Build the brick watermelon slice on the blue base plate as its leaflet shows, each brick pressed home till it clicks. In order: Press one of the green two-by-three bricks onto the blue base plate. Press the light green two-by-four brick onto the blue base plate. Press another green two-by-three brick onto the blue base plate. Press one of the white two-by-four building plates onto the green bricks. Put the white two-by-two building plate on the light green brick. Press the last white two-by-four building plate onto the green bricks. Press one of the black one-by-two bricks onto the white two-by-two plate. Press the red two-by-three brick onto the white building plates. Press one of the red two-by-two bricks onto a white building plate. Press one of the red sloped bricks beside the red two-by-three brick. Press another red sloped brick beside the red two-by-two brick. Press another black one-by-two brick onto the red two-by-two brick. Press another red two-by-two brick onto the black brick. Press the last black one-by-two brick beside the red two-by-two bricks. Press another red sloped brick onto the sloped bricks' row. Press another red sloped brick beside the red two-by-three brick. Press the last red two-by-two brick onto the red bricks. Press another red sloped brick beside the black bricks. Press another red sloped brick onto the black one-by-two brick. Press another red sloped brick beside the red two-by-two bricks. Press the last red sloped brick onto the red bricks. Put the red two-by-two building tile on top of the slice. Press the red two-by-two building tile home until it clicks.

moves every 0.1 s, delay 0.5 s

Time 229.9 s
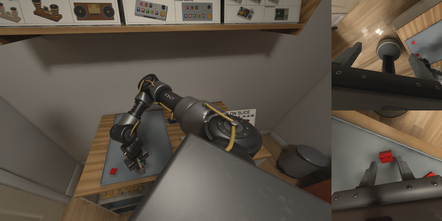C541 R465665316500600500429500430046e484568366 L365556270500600500558500582110e401491217 E446541

R500505500500500501460
R500502500500500501460
R501500499500500500460
R501500499500500500465
hold
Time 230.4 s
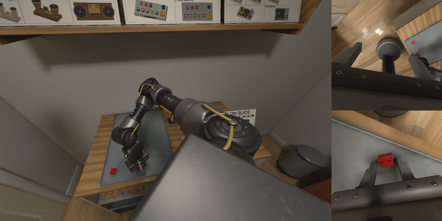C541 R465671316500600500428500430046e485573366 L365556270500600500558500582110e401491217 E446541

hold
hold
hold
hold
R500493500
R500486500
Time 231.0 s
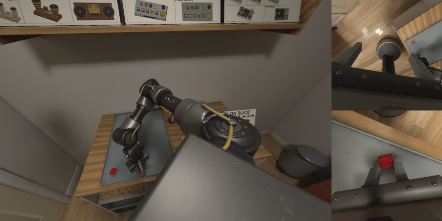C541 R465671316500600500428500430030e485573366 L365556270500600500558500582110e401491217 E446541

R500478501
R501475502500499500500
R506480510500497499500
R513489520500494499500
R521493535500490500500e541488521
R528492547500486500500e557484526
R533487555500484500500e570482524
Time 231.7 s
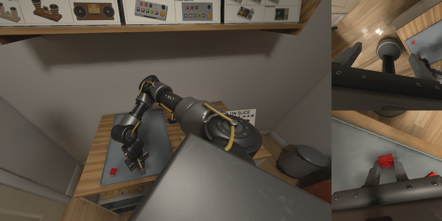C541 R465663316499600500429499430030e485567367 L365556270500600500558500582110e401491217 E446541

R535483558500483500500e578482520
R535480558500482500500e579482513
R535478557500482500500e576485505
R535477558501482500500e568486498
R535479558501482499500
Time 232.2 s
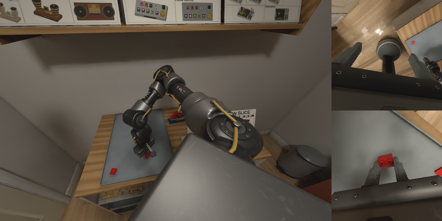C541 R477657336500600500444500417030e510559378 L365557270500600500558500582110e401491217 E446541

R535480559500483499500
R535482559500483500500
R534486559501482500500
R534490558501482499500e523498493
R534495557501482499500
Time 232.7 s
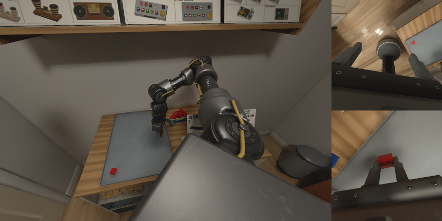C541 R495645367500600500474500403030e549551380 L365556270500600500558500582110e401491217 E446541

R532498556501483499500
R528501549501486499500
R523503539501488499500
R516507528502491499500
R509508518502495500500
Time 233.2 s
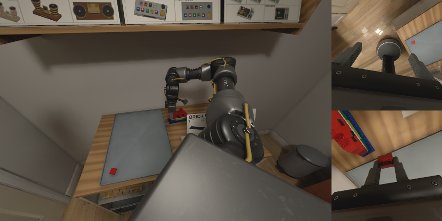C541 R513639398499600499506499400030e566551376 L365556270500600500558500582110e401491217 E446541

R503506509501497500500
R500503503
hold
hold
hold
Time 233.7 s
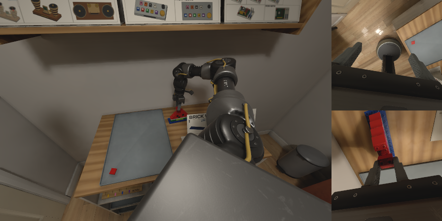C541 R525642417500600500524500403030e565552376 L365556270500600500558500582110e401491217 E446541

R500505499
R500510498
R501512499500501500500
R501511500
R501508500
R500506500
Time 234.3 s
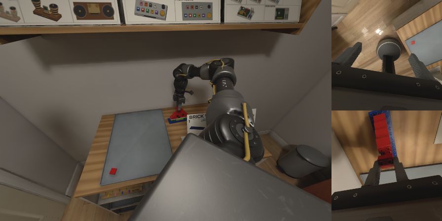C541 R525643418500600500526500403030e564553377 L365556270500600500558500582110e401491217 E446541

R500504500
R500505500
R500508500
R500512500
R500511500
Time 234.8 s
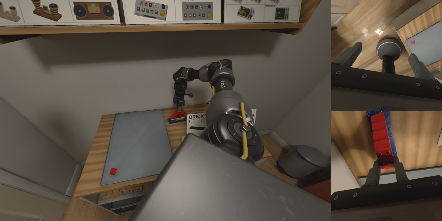C541 R525648417500600500525500403030e563554377 L365556270500600500558500582110e401491217 E446541

hold
R500510500
hold
R500509500
R500504499
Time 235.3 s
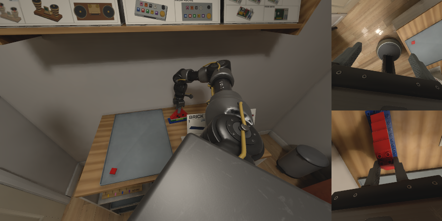C541 R525650418500600500525501403030e562555378 L365556270500600500558500582110e401491218 E446541

R500499498500500500516
R500499499
R500500500
hold
R500497500
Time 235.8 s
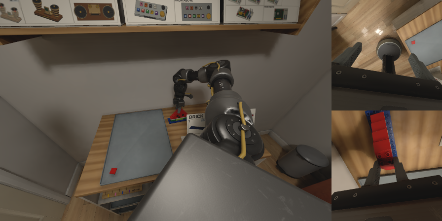C541 R525650418500600500525500403030e563555378 L365556270500600500558500582110e401491218 E446541

R500492500
R500487500
R499481499
R497478497
R489484488499501499500
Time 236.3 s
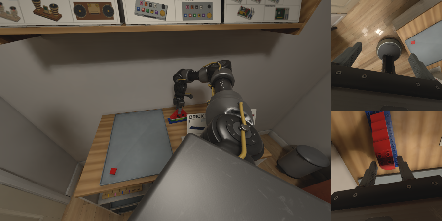C541 R525649417500600500525500403046e563555377 L365556270500600500558500582110e401491217 E446541

R480493479499502499500
R468499467500503500500
R459500458500504500500
R453500452500505500500e477494506
R452501450500505500500e471493508
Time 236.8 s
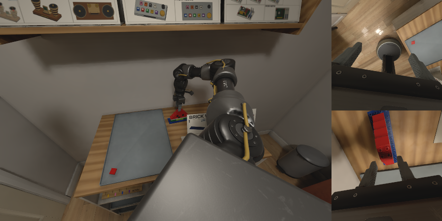C541 R523641415500600500524500403046e565553376 L365556270500600500558500582110e401491217 E446541

R452504449499505500500e463495508
R452508449499505500500
R451511449499505501500
R451514449499505501500
R452517450500505500500e438507500
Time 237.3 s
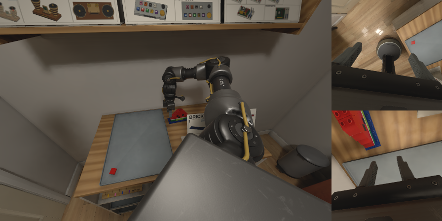C541 R502641393500600501517501401046e556551379 L365556270500600500558500582110e401491217 E446541

R451518449500505500500e434508496
R451518449499505501500e435511490
R452518450499505501500
R453518450500505500500
R453518451500505500500
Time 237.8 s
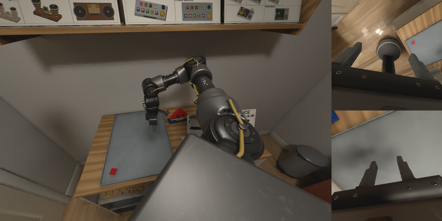C541 R476648366501600501507500400046e528552381 L365556270500600500558500582110e401491217 E446541

R452516450500505501500
R453513451500505501500
R457510454500505500500e450511464
R462508460500504500500e456507464
R470508468500503501500
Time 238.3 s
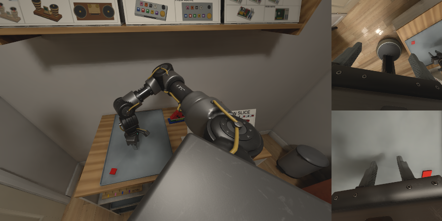C541 R451658339501600500498500400046e493561371 L365556270500600500558500582110e401491217 E446541

R479507477500502501500
R488504488
R494503495
R498501498
hold
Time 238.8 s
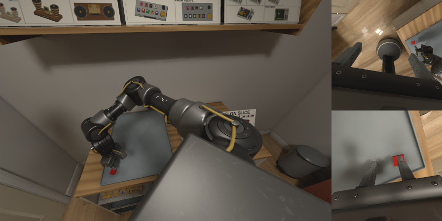C541 R429663317501600500490500401046e468567354 L365556270500600500558500582110e402491217 E446541

hold
hold
R500508500
R499516500
R499517500
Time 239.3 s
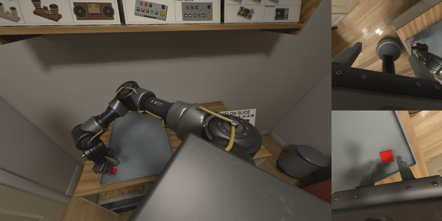C541 R426665313500600500489500401046e465568350 L365556270500600500558500582110e401491217 E446541

R500513500
R501509499
R500504500500500500460
R500501500500500500460
R501501500500500500460
R501501500500500500460
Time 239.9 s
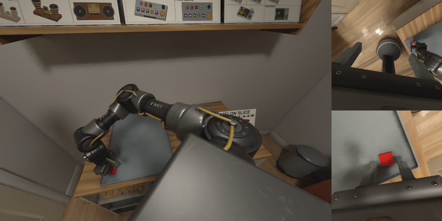C541 R425670313500600500489500401046e465572348 L365556270500600500558500582110e401491217 E446541

R501500500500501500469
hold
hold
hold
hold
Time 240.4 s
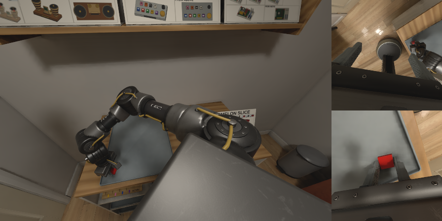C541 R425672313500600500489500401031e465573348 L365556270500600500558500582110e401491217 E446541

R500494500
R500486500
R501477501
R502472502500499500500
R509478508
R517488517500498500500
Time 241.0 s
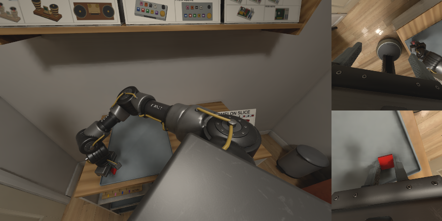C541 R426671313500600500488500401031e465573348 L365556270500600500558500582110e401491217 E446541

R529493529500497500500
R539493540500496500500
R545492545500496500500e549488537
R548489548500496499500e554485535
R547486547500495499500e556482531
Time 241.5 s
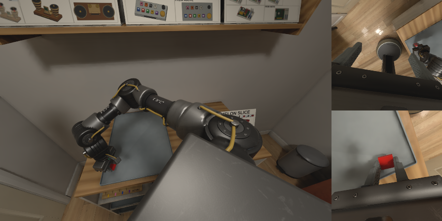C541 R429661316500600500490500401031e469566354 L365556270500600500558500582110e401491218 E446541

R548484547500495499500
R548482548500495500500
R547482548500495500500
R548483549500495500500
R548483548500496499500
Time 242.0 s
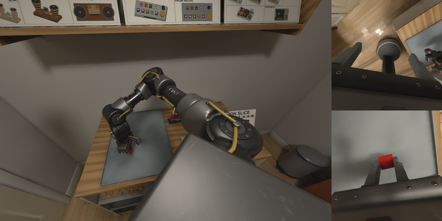C541 R452656340500600500498500400031e495559373 L365557270500600500558500582110e401491217 E446541

R548484548500496499500e560489501
R548485548500495499500
R548487548500495500500
R548490548501495500500
R548493549501495499500
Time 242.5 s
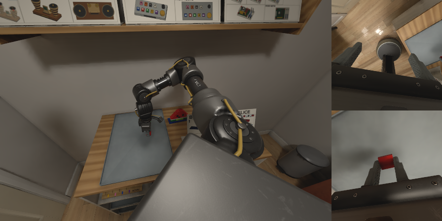C541 R478646366499600500507500400031e531552381 L365556270500600500558500582110e401491217 E446541

R547497548501495499500
R546499548501495500500
R545500545501496500500
R539501539501496499500
R531503532501497499500e501499498
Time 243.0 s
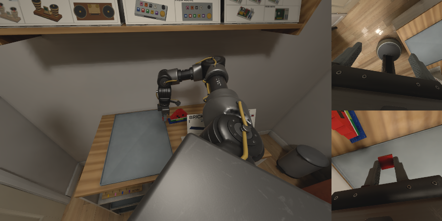C541 R503640392500600500516500401031e558551378 L365556270500600500558500582110e401491217 E446541

R522506524501498499500
R512507516
R505506508501499500500
R502504502500499500500
hold
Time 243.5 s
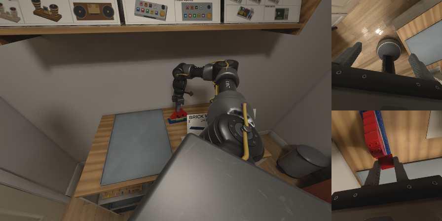C541 R526640414500600499523499403031e568553375 L365556270500600500558500582110e401491217 E446541

hold
hold
hold
hold
R498503500
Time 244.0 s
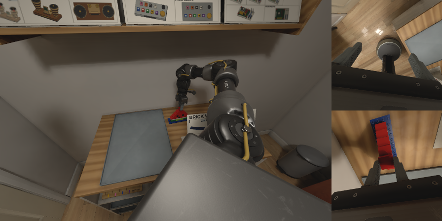C541 R529643418500600500525500403031e567554376 L365556270500600500558500582110e401491217 E446541

R498505499
R499505499
R500504499
R500504500
R500504500
R500506500
R500510500
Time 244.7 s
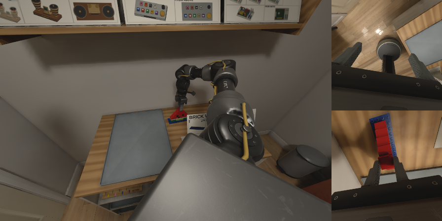C541 R529645418500600500525500403031e567554376 L365556270500600500558500582110e401491217 E446541

hold
hold
R501507500
hold
hold
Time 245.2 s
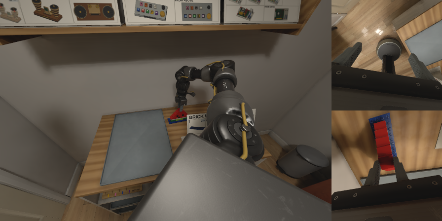C541 R529647419500600500525500403031e566555377 L365556270500600500558500582110e401491218 E446541

R501503500
R500500499500500499515
hold
R500500500
hold
R500498500
R500494500
R500491500
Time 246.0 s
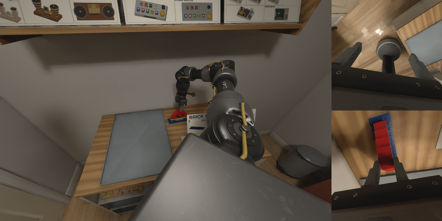C541 R529646418500600500525500403031e566555376 L365556270500600500558500582110e401491217 E446541

R501492500
R501495500
hold
hold
R500500500500500500460
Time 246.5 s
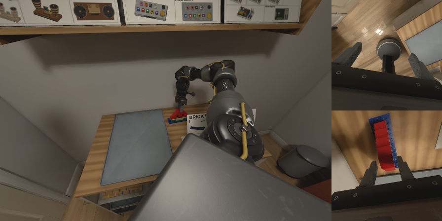C541 R529645418500600500525500403046e566554376 L365556270500600500558500582110e401491217 E446541

R500500499500500500460
R500500499500500500460
R500499500500500500470
hold
hold
